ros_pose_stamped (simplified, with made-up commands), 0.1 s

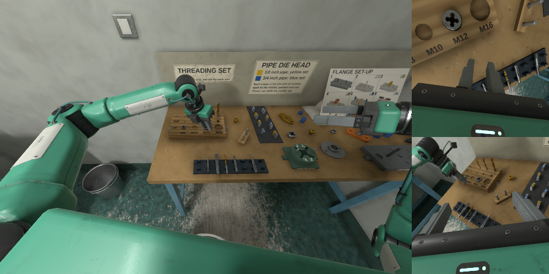R 493 -269 1170, 49 77 -41, 77 -60 -22, 110. L 581 78 988, 15 -32 -94, -37 -89 25, 22. Base. Head 9 47. Camera 134 12 1411, 67 11 -73, 16 -99 0
right_pose: {position: {x: 0.4929, y: -0.2687, z: 1.1700}, orientation: {x: -0.781, y: -0.312, z: -0.438, w: 0.318}}
right_gripper: {position: 0.1100}
left_pose: {position: {x: 0.5807, y: 0.0776, z: 0.9883}, orientation: {x: 0.968, y: -0.178, z: 0.103, w: 0.146}}
left_gripper: {position: 0.0221}
base: {forward: 0.0000, left: 0.0000, turn_left: 0.000}
head: {pan: 0.157, tilt: 0.822}

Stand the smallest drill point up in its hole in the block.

right_pose: {position: {x: 0.4928, y: -0.2690, z: 1.1700}, orientation: {x: -0.780, y: -0.312, z: -0.439, w: 0.317}}
left_pose: {position: {x: 0.5392, y: 0.0391, z: 0.9980}, orientation: {x: 0.988, y: -0.103, z: -0.008, w: 0.112}}
base: {forward: 0.0001, left: 0.0000, turn_left: 0.000}
